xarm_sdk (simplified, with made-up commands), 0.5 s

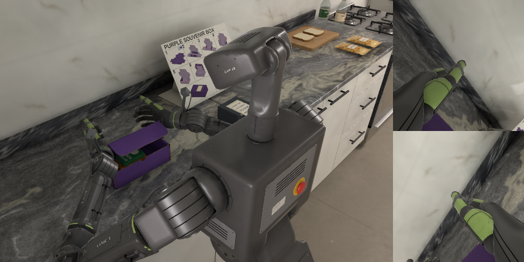R 572 -54 1078, 48 88 0, 85 -47 -23, 0, tips 64 95 80, 23 81 105, 4 84 111, -13 78 106, -32 68 91. L 582 45 1075, 40 -92 1, -90 -39 22, 0, tips 65 -96 80, 23 -80 105, 4 -84 111, -13 -78 106, -32 -68 91. Base. Camera -331 567 1759, 57 -59 -57, -72 -70 0
right.set_servo_cartesian([571.9, -53.9, 1077.8, -89.1, -76.5, -29.7])
right.set_gripper_position(0)
right.move_thumb(64.2, 95.5, 79.8)
right.move_index(23.1, 80.6, 104.9)
right.move_middle(4.4, 84.4, 111.4)
right.move_ring(-13.4, 78.4, 106.0)
right.move_little(-31.7, 67.9, 91.1)
left.set_servo_cartesian([581.5, 45.2, 1075.2, 88.7, -77.2, 24.6])
left.set_gripper_position(0)
left.move_thumb(64.6, -95.9, 79.7)
left.move_index(23.3, -80.0, 104.7)
left.move_middle(4.5, -84.3, 111.3)
left.move_ring(-13.4, -78.0, 105.9)
left.move_little(-32.1, -67.8, 90.7)
base.move(0.0, 0.0, 0.0)

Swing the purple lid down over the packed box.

right.set_servo_cartesian([556.4, -98.1, 1102.6, -108.1, -76.9, -9.7])
right.move_thumb(64.2, 95.4, 79.9)
right.move_index(23.1, 80.5, 104.8)
right.move_middle(4.3, 84.3, 111.3)
right.move_ring(-13.3, 78.3, 105.9)
right.move_little(-32.2, 69.0, 91.1)
left.set_servo_cartesian([581.7, 45.2, 1072.1, 88.3, -76.8, 25.1])
left.move_thumb(64.5, -95.9, 79.8)
left.move_index(23.3, -79.9, 104.7)
left.move_middle(4.4, -84.8, 111.8)
left.move_ring(-13.4, -77.9, 105.8)
left.move_little(-32.9, -68.9, 91.4)
base.move(0.1, 0.0, 0.0)
